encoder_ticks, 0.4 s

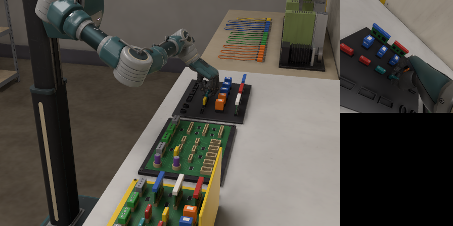R joints 64 20 -86 102 28 -84 83, 525 69 41, 0 0 -100, 100 1 0, 7, tips 15 35 125, 24 57 126, 7 57 126, -10 40 66, -22 39 60. Torso joints 771. Base. Camera 792 -1431 697, -24 87 -44, 96 26 0
2771,2270,1064,3208,2362,1087,2995,7,15,35,125,24,57,126,7,57,126,-10,40,66,-22,39,60,771,0,0,2048

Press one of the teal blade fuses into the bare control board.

2813,2313,1088,3268,2413,1056,2982,0,18,63,115,22,46,121,5,43,120,-10,41,63,-21,40,58,770,0,0,2048
